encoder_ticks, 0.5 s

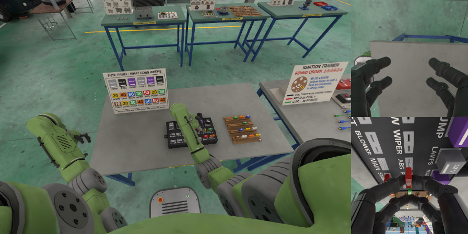R joints -18 5 17 83 84 148 125, 479 -212 93, 0 -57 -82, 100 1 0, 2, tips 19 -10 145, 18 8 145, -18 4 145, -18 -6 145. L joints 38 -14 73 46 132 131 -86, 416 463 130, 0 0 -100, 100 1 0, 60, tips 19 38 147, 18 -38 147, -18 -37 147, -18 38 146. Torso joints 825. Base. Head -7 56. Camera 104 -8 810, 55 -7 -83, -12 -99 0
1844,2108,2243,2993,3000,3729,3474,2,19,-10,145,18,8,145,-18,4,145,-18,-6,145,2485,1885,2879,2567,3552,3542,1070,60,19,38,147,18,-38,147,-18,-37,147,-18,38,146,825,0,0,2048,1969,2685

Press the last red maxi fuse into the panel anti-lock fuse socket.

1846,2120,2211,2990,3042,3684,3523,0,19,14,132,18,-25,124,-18,-28,123,-18,26,124,2485,1886,2878,2567,3552,3541,1070,60,19,38,147,18,-38,146,-18,-37,147,-18,38,147,825,0,0,2048,1969,2684
